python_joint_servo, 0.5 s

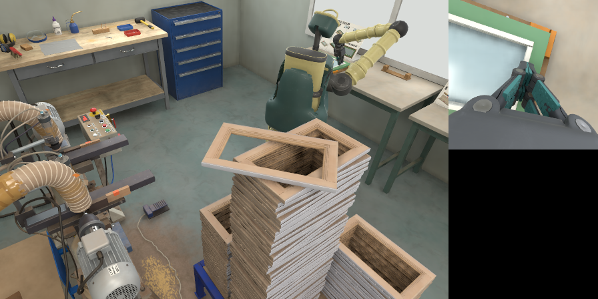R joints 133 26 56 119 94 70 107, 678 -45 61, 39 -16 -91, -38 -92 0, 0. Torso joints 405. Base. Camera -2038 -637 1153, 66 43 -62, 55 -84 0
arm.servo_j([2.317, 0.454, 0.981, 2.073, 1.643, 1.213, 1.866])
arm.gripper.move(0.000)
torso.move(0.405)
base.move(0.000, 0.000, 0.000)

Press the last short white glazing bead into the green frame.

arm.servo_j([2.388, 0.394, 1.089, 2.016, 1.790, 1.299, 1.845])
arm.gripper.move(0.080)
